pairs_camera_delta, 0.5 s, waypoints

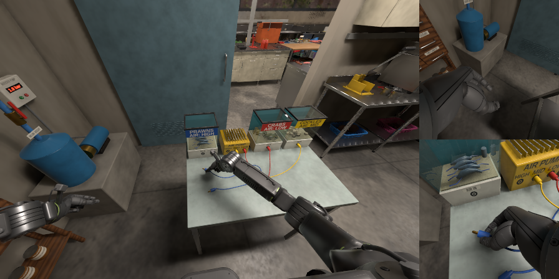R -7 161 739, -70 57 42, 36 -22 91, 4, tips 14 27 105, 13 50 106, 6 37 55, -9 35 48, -18 35 44. L -448 234 541, 51 30 81, 83 5 -55, 15, tips 13 -20 104, 13 -59 105, 5 -36 62, -8 -34 56, -18 -33 50. Base. Camera 683, 0 -73 -68

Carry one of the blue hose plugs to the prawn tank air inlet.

R: position x=-10 y=-21 z=+22 rotation rx=-8.4 ry=+12.0 rz=+19.3 grip=-4 thumb thumb_x=+2 thumb_y=+8 thumb_z=-2 index index_x=+1 index_y=-8 index_z=-2 middle middle_x=+0 middle_y=+0 middle_z=+0 ring ring_x=+0 ring_y=+0 ring_z=+0 little little_x=+0 little_y=+0 little_z=+0 | L: position x=+0 y=+0 z=-1 rotation rx=+0.0 ry=-0.3 rz=-0.2 grip=+1 thumb thumb_x=+0 thumb_y=+0 thumb_z=+0 index index_x=+0 index_y=+0 index_z=+0 middle middle_x=+1 middle_y=+0 middle_z=-1 ring ring_x=+0 ring_y=-1 ring_z=-1 little little_x=+0 little_y=+0 little_z=-1 | base forward=+0 left=-1 turn_left=+0.0
